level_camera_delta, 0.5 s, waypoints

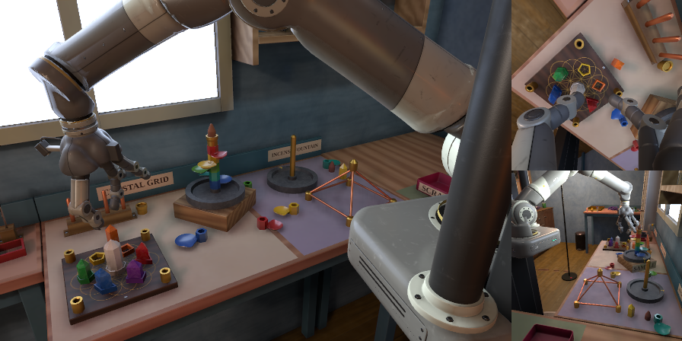R -311 388 662, 3 100 9, 21 -10 97, 40, tips 0 -33 176, 30 124 158, 0 30 178, -30 125 157. Camera 519, 0 42 91, 100 1 0

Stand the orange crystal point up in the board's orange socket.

R474532559501542501501t500500500i500501499m500500500r500500500
